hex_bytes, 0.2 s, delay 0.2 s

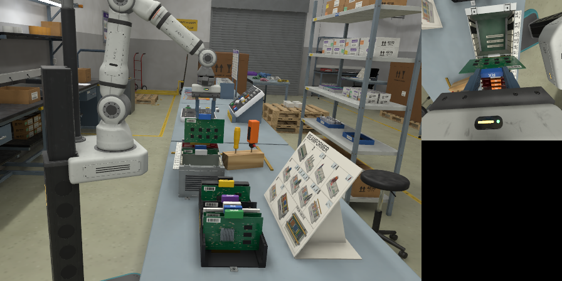R -11 263 1384, 0 100 -1, -100 0 -5, 49. Base. Camera 549, 1 26 97, 100 -5 0

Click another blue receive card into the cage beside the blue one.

7758168CB800800800A35800800800
